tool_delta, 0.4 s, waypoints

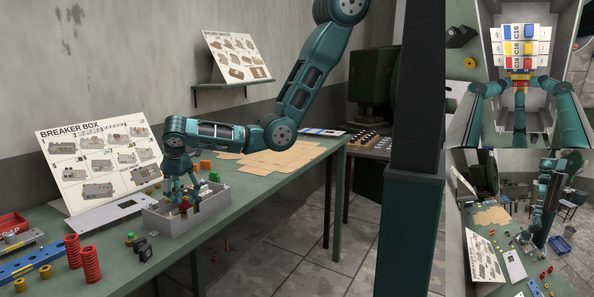R -144 376 815, 3 100 7, 35 6 -93, 23, tips 0 -23 153, 23 13 152, -9 5 147. Base. Camera 433, -1 27 96, 100 6 0

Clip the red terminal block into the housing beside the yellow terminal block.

R500500499499500500502t500499500i501500500m499501500 B500500500
